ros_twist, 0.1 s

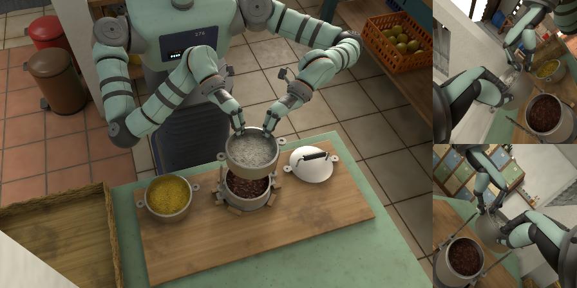R 523 31 1050, 48 11 -87, 85 19 49, 0, tips 14 35 105, 20 46 106, 4 46 105. L 551 99 1052, 26 -40 -88, -48 74 -48, 0, tips 13 -33 104, 15 -44 105, 3 -44 105. Base. Camera 1018 -171 1752, -55 16 -82, 28 96 0

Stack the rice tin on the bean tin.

right_twist: {linear: {x: -0.003, y: 0.003, z: -0.030}, angular: {x: 0.00, y: 0.00, z: 0.00}}
right_gripper: {position: 0.001}
right_thumb: {thumb_x: 0.000, thumb_y: 0.000, thumb_z: 0.000}
right_index: {index_x: 0.000, index_y: 0.000, index_z: 0.000}
right_middle: {middle_x: 0.000, middle_y: 0.000, middle_z: 0.000}
left_twist: {linear: {x: -0.003, y: 0.006, z: -0.029}, angular: {x: 0.00, y: 0.00, z: 0.00}}
left_gripper: {position: 0.000}
left_thumb: {thumb_x: -0.015, thumb_y: -0.002, thumb_z: 0.002}
left_index: {index_x: 0.000, index_y: 0.000, index_z: 0.000}
left_middle: {middle_x: 0.000, middle_y: 0.000, middle_z: 0.000}
cmd_vel: {linear: {x: 0.000, y: 0.000}, angular: {z: 0.00}}
